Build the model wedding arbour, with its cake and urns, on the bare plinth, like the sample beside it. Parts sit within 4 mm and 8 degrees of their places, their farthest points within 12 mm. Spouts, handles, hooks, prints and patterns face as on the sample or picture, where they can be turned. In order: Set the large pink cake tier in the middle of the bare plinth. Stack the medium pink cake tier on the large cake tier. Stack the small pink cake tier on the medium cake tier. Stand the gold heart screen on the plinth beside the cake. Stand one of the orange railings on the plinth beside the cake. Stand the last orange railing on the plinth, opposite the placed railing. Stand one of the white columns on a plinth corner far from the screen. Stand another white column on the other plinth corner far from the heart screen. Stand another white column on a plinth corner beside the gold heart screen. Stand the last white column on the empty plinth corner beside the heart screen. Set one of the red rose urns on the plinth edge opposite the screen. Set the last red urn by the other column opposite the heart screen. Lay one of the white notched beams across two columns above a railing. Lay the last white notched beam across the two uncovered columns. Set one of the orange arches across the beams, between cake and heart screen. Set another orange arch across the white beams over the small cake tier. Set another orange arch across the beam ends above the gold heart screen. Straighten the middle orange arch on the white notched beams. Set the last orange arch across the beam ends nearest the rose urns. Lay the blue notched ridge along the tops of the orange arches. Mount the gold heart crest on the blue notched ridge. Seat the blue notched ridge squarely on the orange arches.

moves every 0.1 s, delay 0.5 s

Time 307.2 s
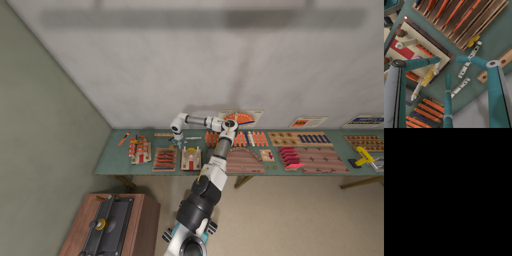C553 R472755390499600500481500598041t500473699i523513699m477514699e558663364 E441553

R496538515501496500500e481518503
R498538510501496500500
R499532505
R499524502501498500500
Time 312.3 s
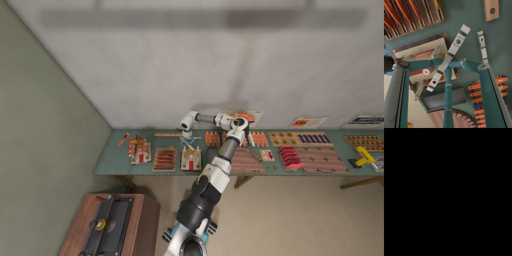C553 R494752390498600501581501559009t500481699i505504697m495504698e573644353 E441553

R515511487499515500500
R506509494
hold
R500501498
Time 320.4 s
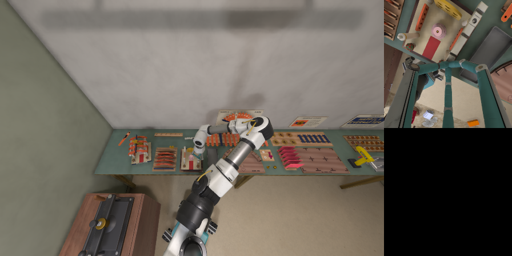C553 R514754360500600500600500499000t500497699i504504699m496504699e582627341 E441553

hold
Rt500515494i482487491m519488491
Rt500516493i481487490m520488490
hold
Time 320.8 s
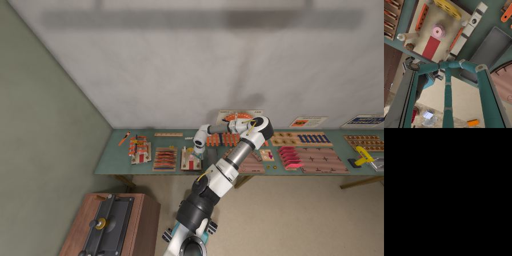C553 R514754361500600500600500499000t500497699i503504699m495503699e582627341 E441553

hold
hold
R499498499t500512495i484489492m517490492
R500495500t500498498i498497497m503498497
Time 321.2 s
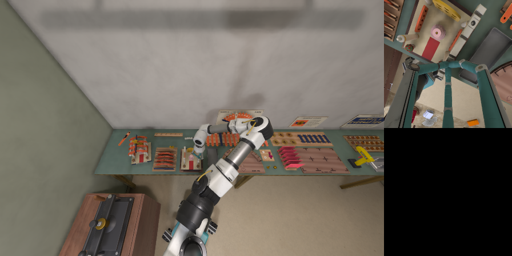C553 R514754361500600500600500499000t500497699i504504699m495503699e582628340 E441553

R500493503t500482500i514506500m487507500
R501493507t500477500i519510500m482510500
R501495509t500482501
R502497511
R502498511
R502499512
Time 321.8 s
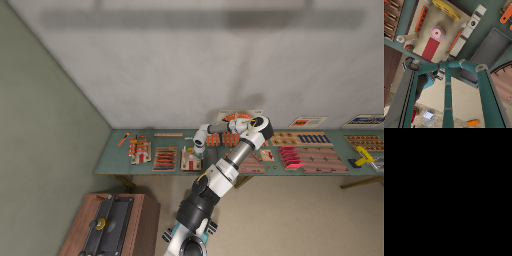C553 R514754361500600500600500499000t500494698i505503699m495503699e582627339 E441553

R502499511m499500500
R502499512
R502499512
R501499511
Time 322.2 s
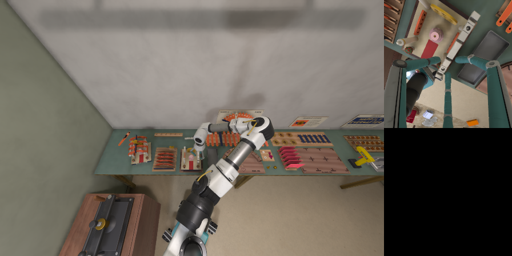C553 R514752364500600500600500499039t500474699i523513699m478513699e582627339 E441553

hold
R500499503
hold
hold
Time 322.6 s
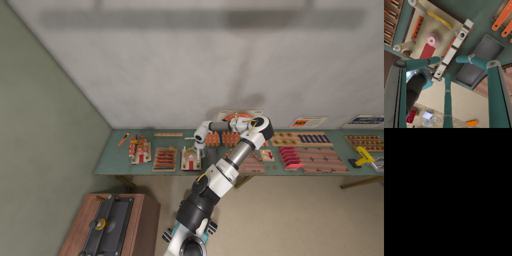C553 R515752368500600500600500499040t500473699i523513699m477513699e582627339 E441553

hold
hold
R500504499
R500509499t500502500i498499500m502499500
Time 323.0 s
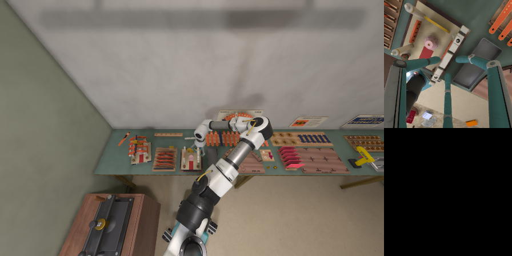C553 R515752371500600500600500499041t500473699i523513699m477513699e581628340 E441553

R500513499t500504500i496498500m504498500
R499512499t500504500
Rt500504500i496498500m504498500
R499503498t500504500i496498500m504498500
Rt500504500m504498500
Rt500504500i497498500m504498500
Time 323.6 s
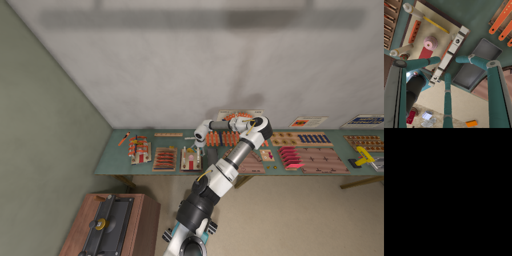C553 R515754371500600500600500499040t500474699i523513699m477513699e581629340 E441553

Rt500499500i497498500m504498500
R500499499i497498500m504498500
Ri497498500m504498500
Ri497498500m504498500
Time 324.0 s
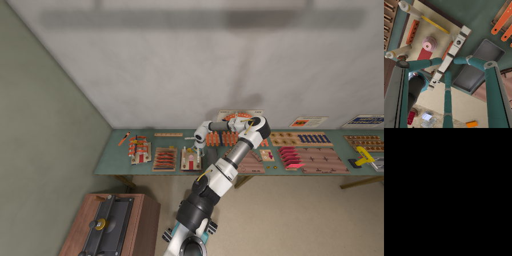C553 R515757371500600500600500499028t500479699i518510699m482510699e580630342 E441553

Ri497498500m504497500
Ri496498500m504497500
Ri496498500m504497500
Ri496497500m505497500
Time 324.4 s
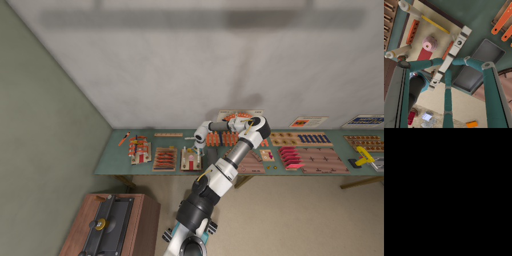C553 R515757371500600500600500499021t500479699i514508699m487508699e580630342 E441553

Ri496497500m505496500
Ri500499500m505496499
Rt500504499i496497498m505496497
Rt500511496i488492494m512492493
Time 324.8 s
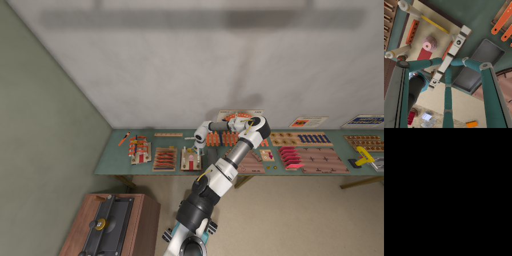C553 R515757371500600500600500499017t500479699i510506699m491506700e580630342 E441553

R499500499t500518494i480488490m519488490
R500501500t500518494m519487490
R500502501i482488491m518487491
R500501502m518486491
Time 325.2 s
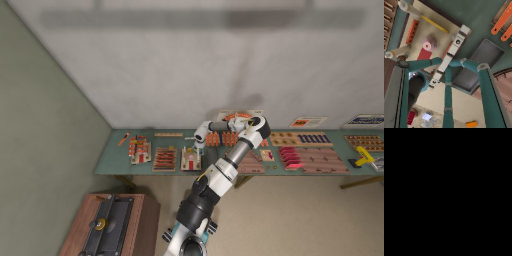C553 R515757371500600500600500499013t500478700i508505700m494505701e580630342 E441553

R499500502t500516495i483487492
R499500502i484487492
hold
hold
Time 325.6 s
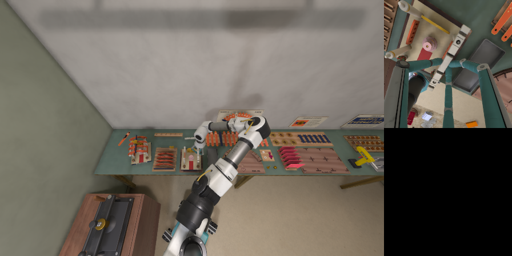C553 R515757371500600500600500499008t500480698i505504698m496504699e580630342 E441553

R500503502t500519494i481485490m521484489
R500504502t500520493m521483488
R500504503
R500504504t500519494
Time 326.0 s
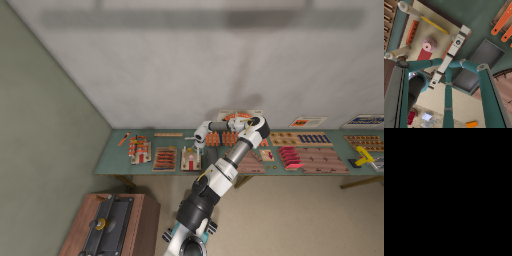C553 R515757372500600500600500499008t500480698i505504698m496504699e580631343 E441553

hold
R500503504
hold
Ri482484490
hold
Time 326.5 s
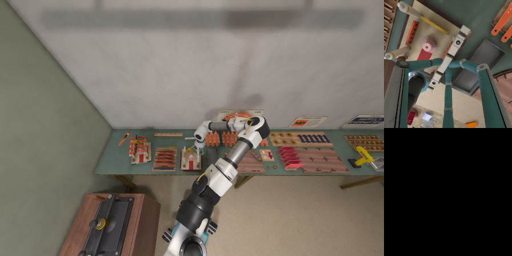C553 R515758373500600500600500500007t500481698i504504698m496504699e580631344 E441553

hold
R499504503t500530489i471478482m532477480
R499505503t500534487i467475478m536474476
R499506503t500534486i466474477m537473475
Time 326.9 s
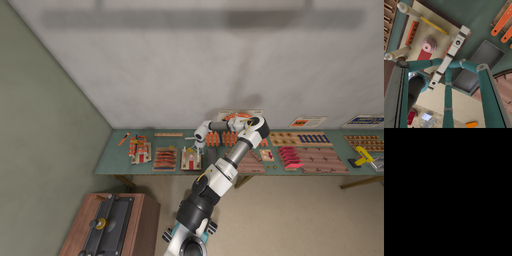C553 R515758374500600500600500500007t500480698i504504698m496504699e580631344 E441553

R500507503
R500507503i463477476
R500507503
hold
Rm540476474
hold
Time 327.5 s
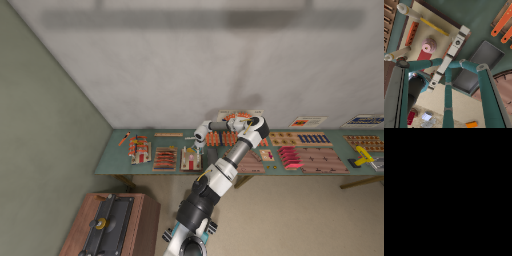C553 R515758374500600500600500500006t500481698i503503697m496503698e580631345 E441553

hold
R500504500t500528490i469480481m534478479e501505501
R500501499501500500500t500520494i478485488m525484487
R500500498t500507498i492495496m509494496
R500500499t500499500i499500500m499500500
R500500499i500501500
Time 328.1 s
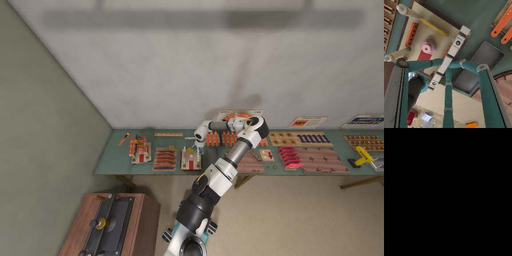C553 R515758375499600500600501500006t500482697i503504697m496504698e580632345 E441553

Rt500499500i501501500m499501500
Rt500499500m499501500
Rt500495500i506503500m494503500
Rt500489501i514506501m487506500
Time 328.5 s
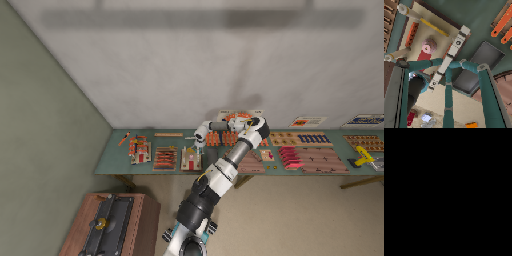C553 R515758374499600500600501500008t500480698i504505698m496505699e581631343 E441553

Rt500491501i514506501m486506500
Rt500496501i510504501
Rt500502501
Rt500504501i504501501m497501501
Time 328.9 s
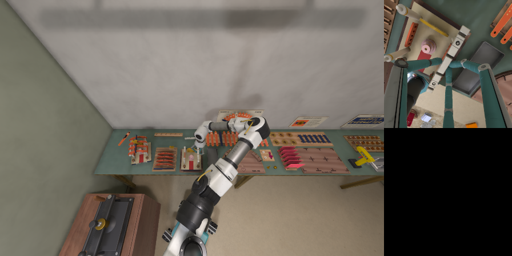C553 R515758373499600501600501500014t500478698i506506698m493506699e580631342 E441553

Rt500500501i502500500m499500500
Rt500502500i502501500m498501500
hold
hold
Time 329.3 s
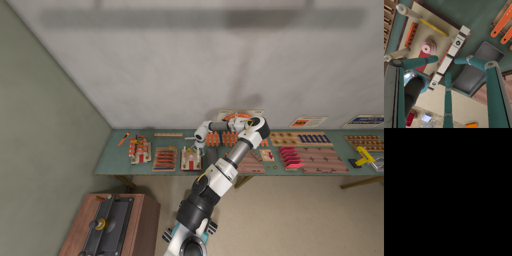C553 R515758373499600501600501500040t500469699i520512699m479512699e580631342 E441553

R499491499
R499484500500501500500
R498479504500505500500
R497479511500510500500
R493482525500518500500
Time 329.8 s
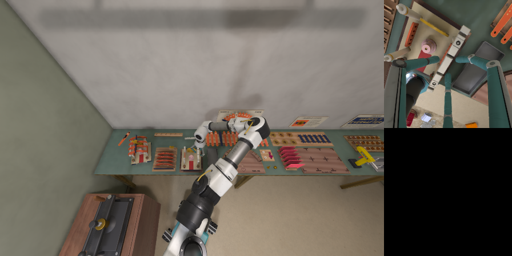C553 R515758373499600501600501500042t500472700i523513699m477513699e580631342 E441553

R490488540500524500500
R487494551499530500500
R486498558499534500500
R485501561500536500500
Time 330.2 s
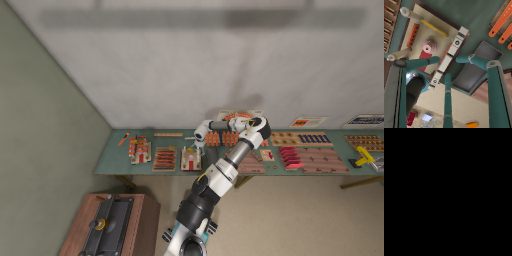C553 R515754373499600501600501498042t500472700i524513699m476514699e581630341 E441553

R485504562501536500500
R485508560501535499500
R486513556501534499500
R488519549501532500500
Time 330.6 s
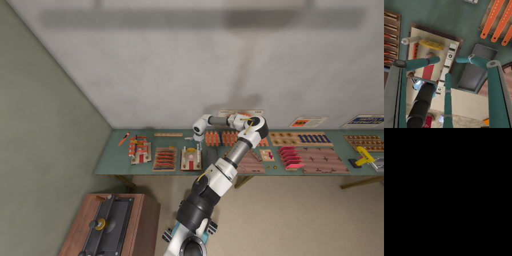C553 R512750385500600500596500474042t500473700i524513699m476514699e579632345 E441553

R490525541501530500500
R493530530501526500500
R494533522501524500500
R496535514501523500500
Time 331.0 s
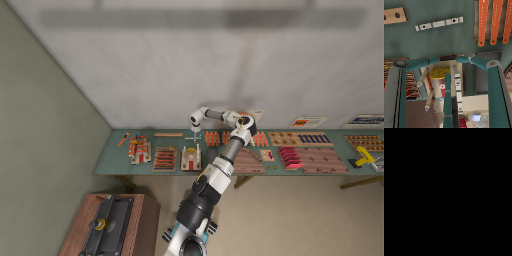C553 R507751406500600499577500437042t500473700i524513699m476514699e571643354 E441553

R498536509501523499500
R499538504501522499500
R500538501501521500500
R500532499501518500500
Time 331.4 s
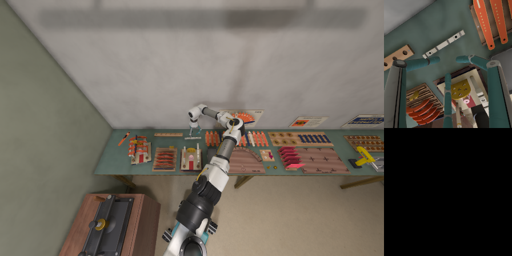C553 R503759421500600499550499413042t500473700i524513699m476514699e563656361 E441553

R500524499501515500500
R500514498
hold
hold
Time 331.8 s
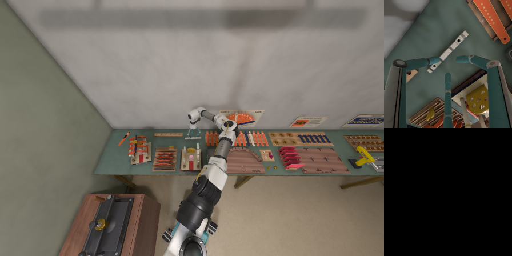C553 R502772425500600499525499403042t500473700i524513699m476514699e558665363 E441553

hold
R500498498500500500500
hold
R500501499
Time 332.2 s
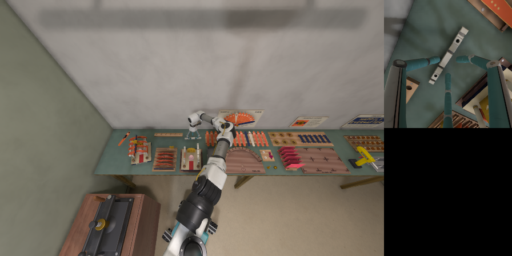C553 R502782426500600500507500400042t500473700i524513699m476514699e555670364 E441553

R499507499
R500512498500501500500t500505500i496498500m504498500
R500514498
R501510498t500505500i496498500m504498500
Rt500505500i496498500m504498500
R500501498t500505500i496498500m504498500
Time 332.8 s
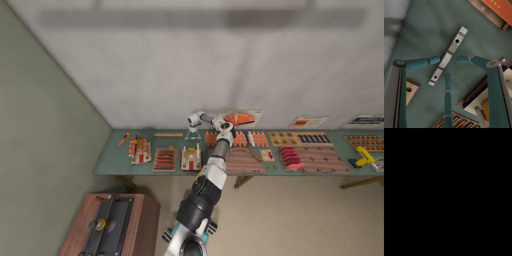C553 R502783426500600500506500400042t500473700i524513699m476514699e555670364 E441553

Rt500505500i496498500m504498500
Rt500505500i496498500m504498500
Rt500501500i496497500m504497500
Ri501500500m504497500
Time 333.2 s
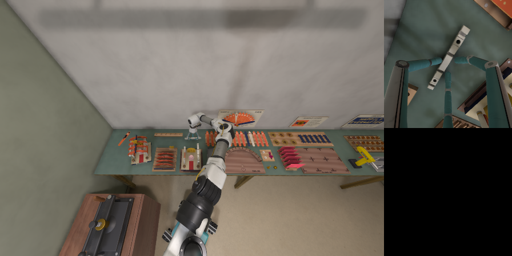C553 R502787426500600500505500400033t500478700i520511699m480512699e554673364 E441553

Rm504496500
Rm504496500
R501498498t500502499i499499500m501498499
Rt500509497i490494497m509494496
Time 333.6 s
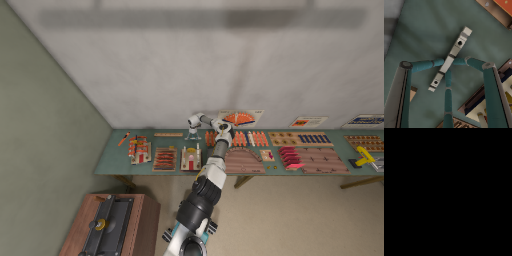C553 R502788426500600500505500400022t500483700i515510700m485510700e554673364 E441553

Rt500516495i483490494m516490493
Rt500519493i480488491m521486490
Rt500519493i486488493m516486492
Rt500520493i491488496m511485494
R500497499t500518494i492488496m510484494
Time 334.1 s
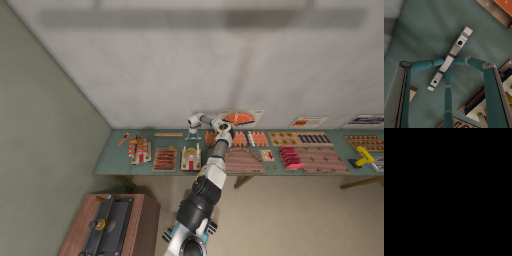C553 R502788425500600500505500400022t500482700i516510699m487508700e554673364 E441553

R500491499500497500500i492487496m509483494
R500482499500494501500
R501468498500487501500i493486495m509482494
R501457498500480501500
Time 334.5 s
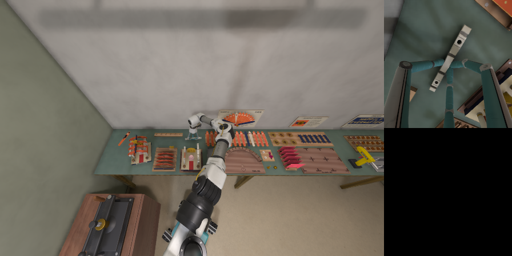C553 R502788425500600500505500400010t500484699i506508697m495508697e554673364 E441553

R500451497500477500500i494487496m508482494
R499451496500476500500
R499455492500477500500t500520493i494487496m506482494
R498457488500478501500
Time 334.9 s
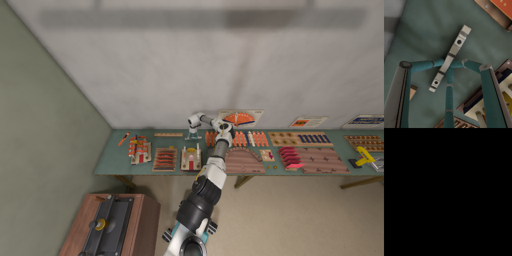C553 R502786425500600500508500400010t500484699i506507697m495507698e554672364 E441553

R496460481500478501500i495487496m505481494
R493462475500477501500
R490467467500475500500i497487497e514483491
R487471459500474500500
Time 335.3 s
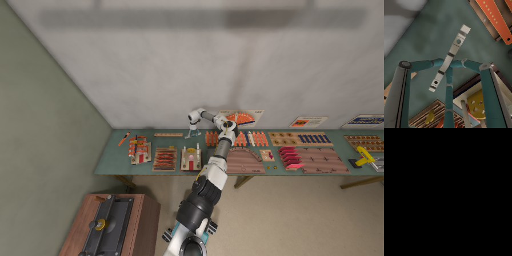C553 R502771425500600500532500405010t500483699i507506697m495506698e558664363 E441553

R485478450500471501500
R483483443500469501500i497486496m505483495
R481488438500468501500
R480491436500467501500
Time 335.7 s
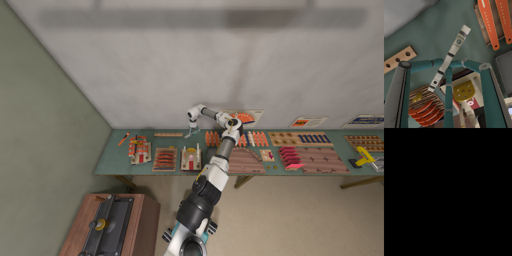C553 R501758420499600500555501417010t500482699i507505697m495506698e563655360 E441553

R481494437500467500500
R481496438500467500500
R484500445500471501500
R486505454500475501500
